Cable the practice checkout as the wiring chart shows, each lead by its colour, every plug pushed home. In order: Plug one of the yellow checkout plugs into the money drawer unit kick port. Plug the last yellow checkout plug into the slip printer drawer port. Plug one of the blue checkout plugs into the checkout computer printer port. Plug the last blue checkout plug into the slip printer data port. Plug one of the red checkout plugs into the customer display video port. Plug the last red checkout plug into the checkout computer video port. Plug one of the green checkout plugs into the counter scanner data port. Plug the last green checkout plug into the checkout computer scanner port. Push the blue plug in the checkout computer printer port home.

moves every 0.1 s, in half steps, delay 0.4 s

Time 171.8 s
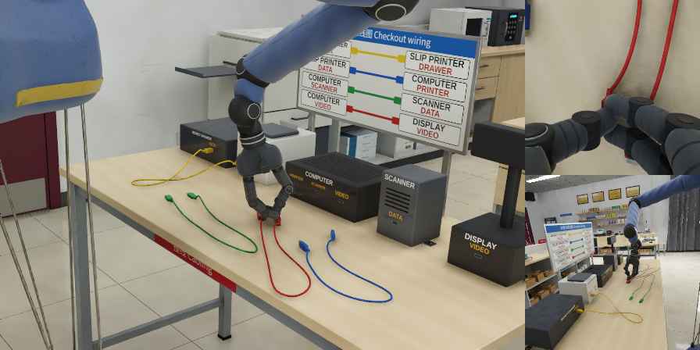C519 R510652634530595505406530485000t500493672i515501675m485501675e555513569

R518508502t500520490i500483492
R516510502t500517491i500486493m500486493
R512512501t500515493i500489495m500489495
R508510501t500514494i500490496m500490496
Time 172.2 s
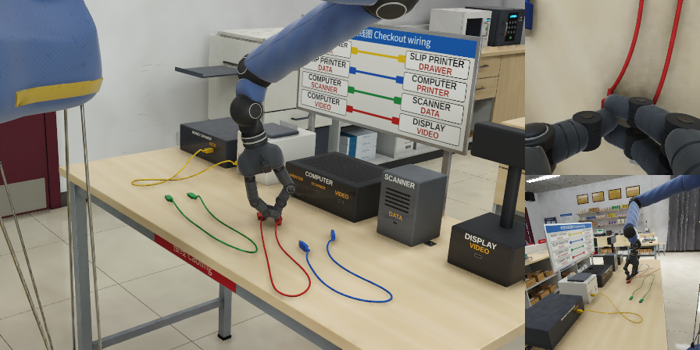C519 R511652635530595505406530485000t500493672i515501675m485501675e555513569

R506504503500500502500t500515494i500490495m500490495
R508502503499500510500t500515493
R510504501496500520500t500516492i500489494m500489494
R510506501495500528500t500517491i500488493m500488493
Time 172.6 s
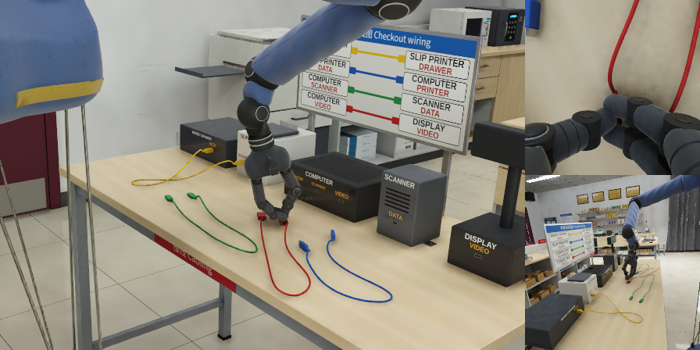C519 R515654635529596504406530485000t500493673i515500676m485501676e555512567

R508506501497500528500
R506506501498500518500t500518491i500487494m500487494
Rt500518490i500487493m500487493
hold
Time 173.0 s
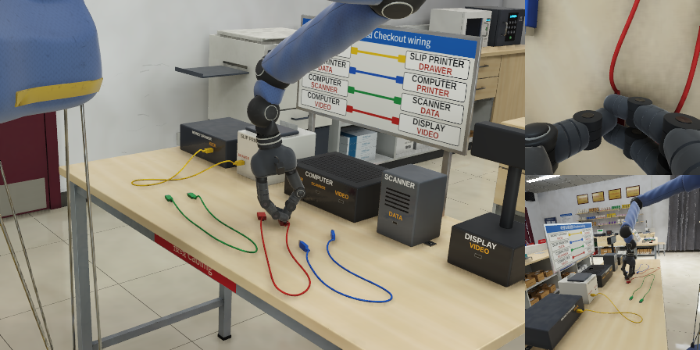C519 R517654636520598503403521485000t500493674i515501676m485501675e557512563

Rt500518490i500486493m500486493
R498506500t500517491
R498496500t500513493i500489495m500489495
R498484502t500510496i500491497m500491497
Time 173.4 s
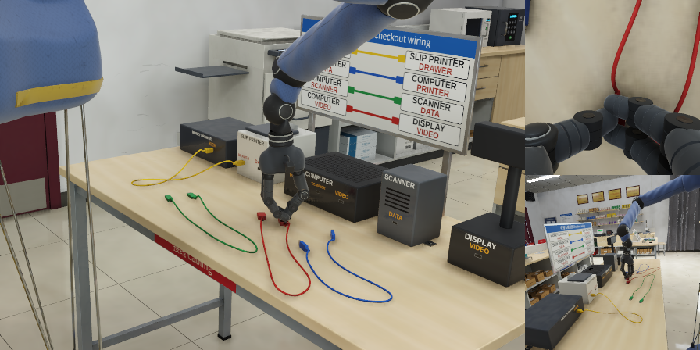C519 R517654636510599501402510484000t500494673i515501675m485501675e558511557

R497468512499500506500t500509496i500493497m500493497e504480496
R494454523499500512500t500510495i500492496m500492496e504470502
R493456533499500514500t500512494i500491495m500491495e501478508
R493468535497500512500i500490495m500490495
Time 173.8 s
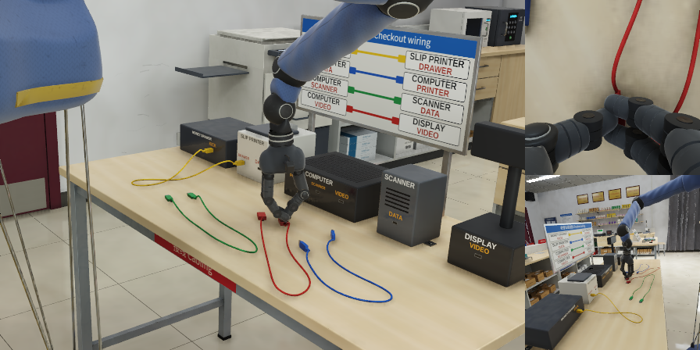C519 R517653636510600501402510485000t500494673i515501676m485501676e558511556

R496482524t500513494
R497490510500500502500t500514493i500489494m500489494
Rt500509496i500493497m500493497
Rt500502499i500498499m500498499
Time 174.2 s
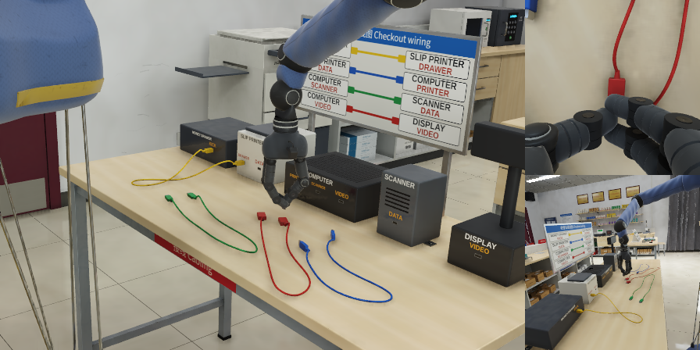C519 R517646641502600501401502485000t500493674i515502676m485502676e559506557

R498494496t500496501i500503501m500503501
R500478480t500495501i500504501m500504501
R502460458
R507456432500494496500
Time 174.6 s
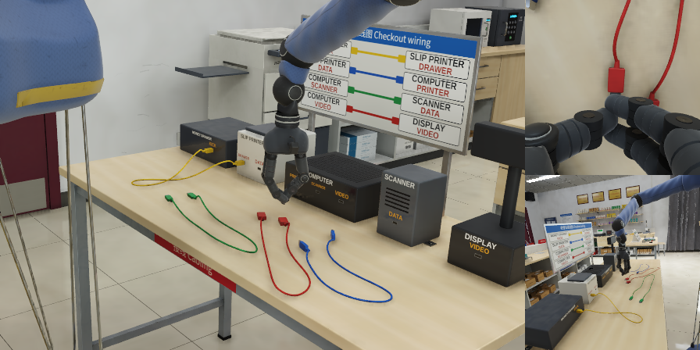C519 R516644643500600500401500485000t500494674i515502676m485502676e559505559

R512464415501486492500t500504499i500497499m500497499
R515482405503482490500t500516493i500488494m500488494e511480411
R517500403503480490500t500523487i500481490m500481490
R517518409501480490500t500519490i500484492m500484492
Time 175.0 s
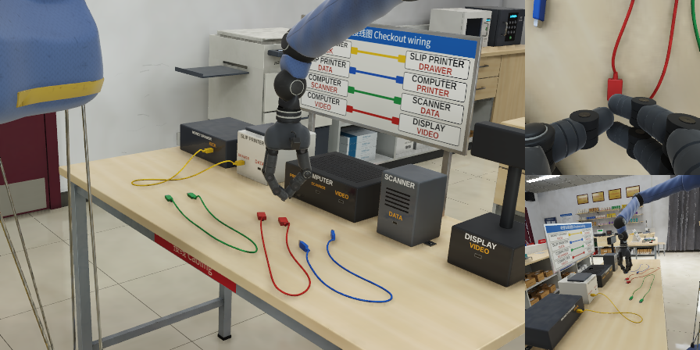C519 R517639637501600500401501484000t500489675i515505677m485505677e560503554

R516530417501482490500t500512494i500490495m500490495
R510532435503486490500t500506497i500495498m500495498
R507528448503488492500t500500499i500499500m500499500
R503516472t500495501i500504501m500504501
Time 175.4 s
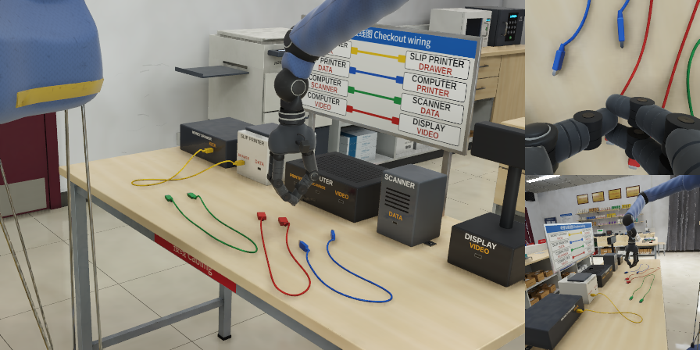C519 R521637617508600503405508471000t500494673i515502676m485502676e562498535

R499504490500498498500
Rt500497501i500503501m500503501
hold
Rt500510496i500492497m500492497
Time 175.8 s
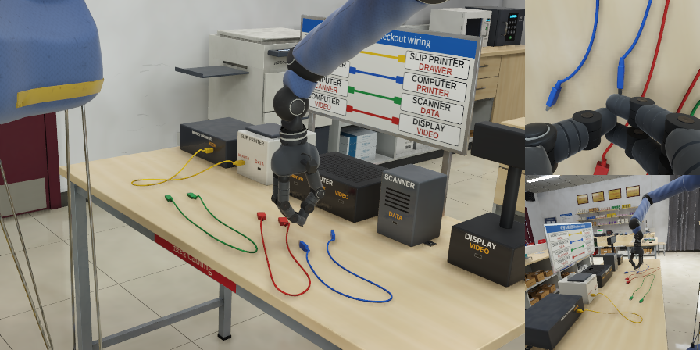C519 R524643604513599505409514461000t500492674i515503677m485503677e562502521

Rt500521490i500483492m500483492
Rt500526485i500478488m500479488
Rt500518490i500485492m500485492
Rt500512494i500490495m500490495
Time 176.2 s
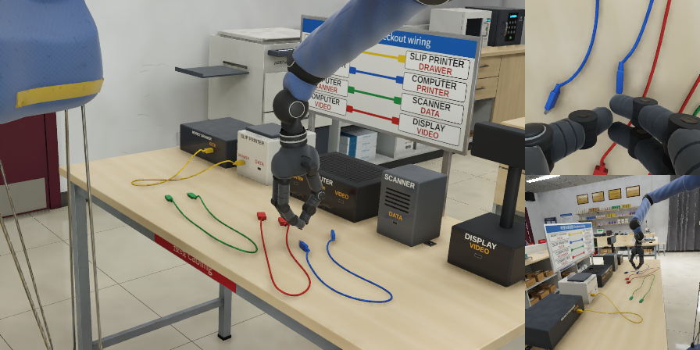C519 R524644604513599506409515461000t500489675i515506677m485506677e562502519

Rt500506497i500495497m500495497
Rt500500499i500499500m500499500
R496500498500500498500t500495501i500503501m500503501
R496510483505498492500t500494502i500504502m500504502e498504480
R497520470508496485500i500503501m500503501
R498526462508498481500
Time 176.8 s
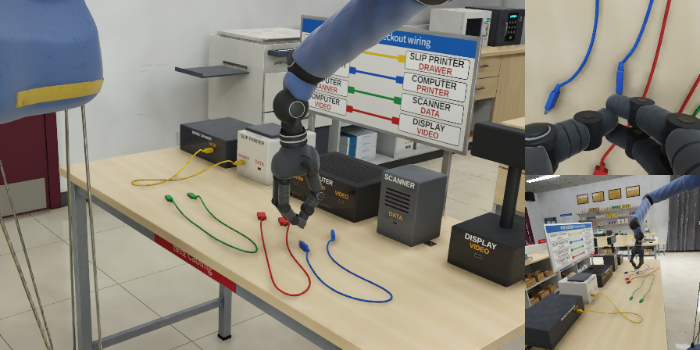C519 R524644603513599506409515461000t500494673i515503676m485503676e562502519

R497528468508498483500t500510496i500492496m500492496
R496526480505498488500t500522489i500483491m500483491
R497522492t500527485i500479489m500479489
R496514500t500518490i500485493m500485493
